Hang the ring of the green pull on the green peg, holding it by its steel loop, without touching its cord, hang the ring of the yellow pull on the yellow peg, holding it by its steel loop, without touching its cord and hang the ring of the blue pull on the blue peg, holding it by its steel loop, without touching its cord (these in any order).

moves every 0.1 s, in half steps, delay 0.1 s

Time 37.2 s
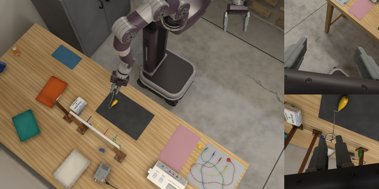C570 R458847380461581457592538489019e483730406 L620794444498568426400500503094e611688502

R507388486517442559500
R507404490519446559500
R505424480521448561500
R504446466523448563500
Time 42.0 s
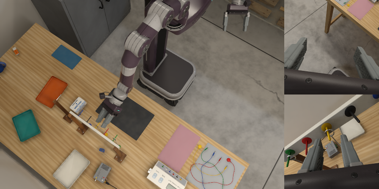C570 R446821327445539426436537568036e495734391 L620794443498568426400500503094e612688502

R560474579500500500540
R554470573500500500518
R541474558
R524484535
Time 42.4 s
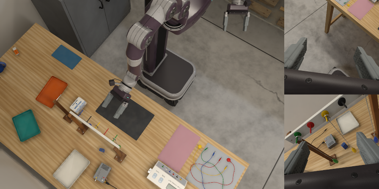C570 R458816343445540427436537568094e498725395 L620794444498568426400500503094e612688502

R511492515
R504496504
hold
hold
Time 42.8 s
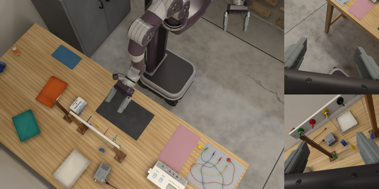C570 R461814347445540427436537568094e499722397 L620794444498568426400500503094e611688502

hold
hold
hold
R502498502
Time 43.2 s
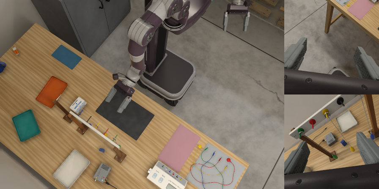C570 R461814347445539427436537568094e499722397 L620794444498568426400500503094e612688502

hold
hold
hold
hold
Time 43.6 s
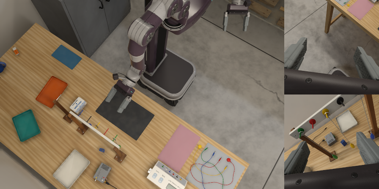C570 R461814347445540427436537568094e499722397 L620794444498568426400500503094e612688502

hold
hold
hold
hold
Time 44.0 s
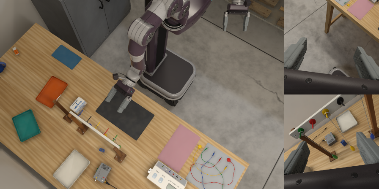C570 R461814347445539427436537568094e499722397 L620794444498568426400500503094e612688502

hold
hold
hold
hold
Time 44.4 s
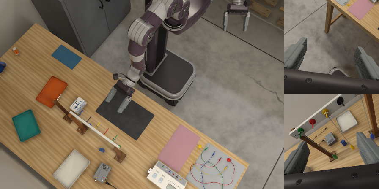C570 R461814347445539427436537568094e499722397 L620794444498568426400500503094e612688502

hold
hold
hold
hold
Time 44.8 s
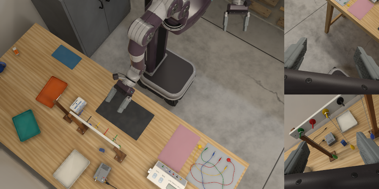C570 R461814347445539427436537568094e499722397 L620794444498568426400500503094e612688502

hold
hold
hold
hold
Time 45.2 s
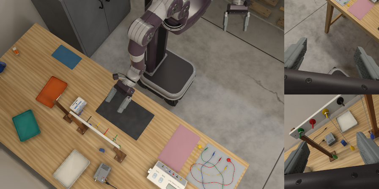C570 R461814347445539427436537568094e499722397 L620794444498568426400500503094e612688502

hold
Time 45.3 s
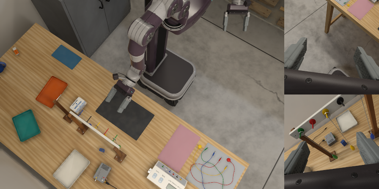C570 R461814347445539427436537568094e499722397 L620794444498568426400500503094e612688502

hold
hold
hold
hold
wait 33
done
